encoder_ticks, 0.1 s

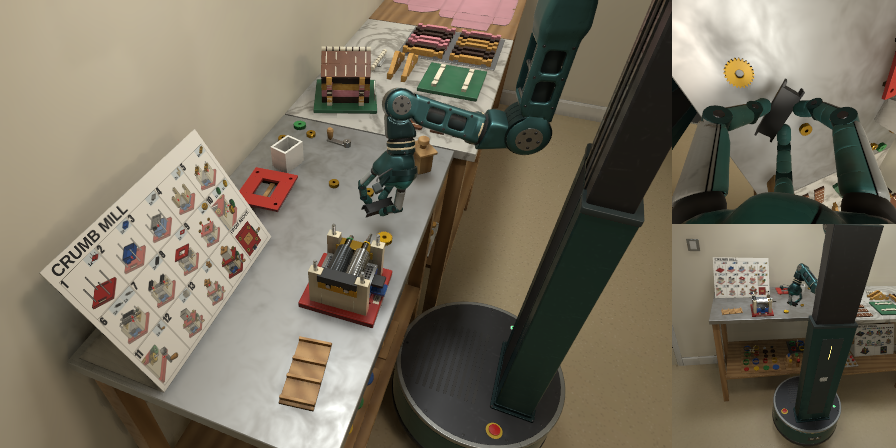R joints -16 -7 113 29 -111 60, 343 112 928, 30 -1 -95, 74 -63 24, 29, tips 0 -26 152, 18 10 151, -18 11 150. Torso joints 837. Base. Camera 94 964 1700, 28 -67 -69, -92 -38 0
1866,1969,3330,2372,783,2736,29,0,-26,152,18,10,151,-18,11,150,837,0,0,2048

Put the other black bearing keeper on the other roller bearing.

1844,1984,3345,2408,791,2878,14,0,-14,148,15,2,148,-14,3,147,837,0,0,2048
